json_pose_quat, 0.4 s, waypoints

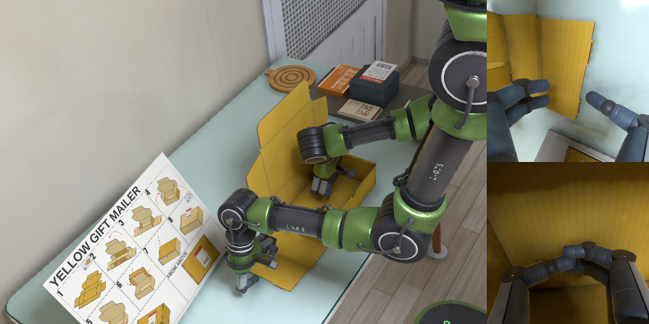R 495 -56 -3, 6 2 -100, 4 100 2, 0, tips 0 0 123, 12 2 125, -12 2 126. L 497 259 23, -2 -44 -90, 3 90 -44, 44, tips 0 31 129, 12 -30 130, -12 -30 131. Base. Camera -85 919 1114, 50 -57 -65, -82 -56 -14
{"right": {"position": [0.495, -0.056, -0.003], "rotation": [0.031, 0.023, 0.999, 0.009], "gripper": 0.000, "thumb": [0.000, 0.000, 0.123], "index": [0.012, 0.002, 0.125], "middle": [-0.012, 0.002, 0.126]}, "left": {"position": [0.497, 0.259, 0.023], "rotation": [0.006, -0.016, -0.974, 0.227], "gripper": 0.044, "thumb": [0.000, 0.031, 0.129], "index": [0.012, -0.030, 0.130], "middle": [-0.012, -0.030, 0.131]}, "base": [0.000, 0.000, 0.000]}

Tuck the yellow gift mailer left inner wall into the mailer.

{"right": {"position": [0.493, -0.060, -0.013], "rotation": [0.031, 0.023, 0.999, 0.008], "thumb": [0.000, 0.009, 0.118], "index": [0.012, -0.007, 0.123], "middle": [-0.012, -0.007, 0.122]}, "left": {"position": [0.500, 0.240, 0.010], "rotation": [0.008, -0.023, -0.974, 0.227], "gripper": 0.045, "thumb": [0.000, 0.032, 0.129], "middle": [-0.012, -0.030, 0.130]}}
